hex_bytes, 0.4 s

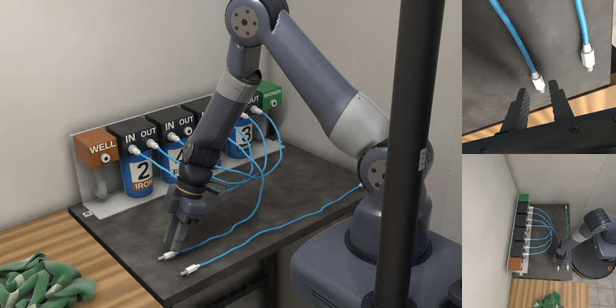R -163 716 1039, -35 91 -21, 50 -1 -87, 29. Base. Camera 1557, -2 43 90, 100 4 0

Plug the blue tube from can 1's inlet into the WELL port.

8467FF9197F78037FFC8E800800800
